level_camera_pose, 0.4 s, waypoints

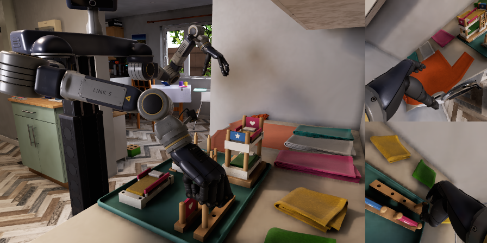R 49 299 449, 0 100 0, 84 0 -54, 8, tips 17 30 107, 18 63 107, 6 43 74, -10 40 66, -22 39 59. L 158 63 1235, 0 100 0, -84 0 54, 96, tips 15 12 123, 21 -106 124, 4 -106 125, -13 -107 122, -28 -104 102. Base. Camera 374, 0 25 97, 100 1 0
R512575362500600500584500446008t500500500i500500500m500500500r500500500l500500500 L540516559500600500416500554096t500500500i500500500m500500500r500500500l500500500 B500500500

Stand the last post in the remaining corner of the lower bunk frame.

R512575363500600500584500446000t500505500i501491500l501500500
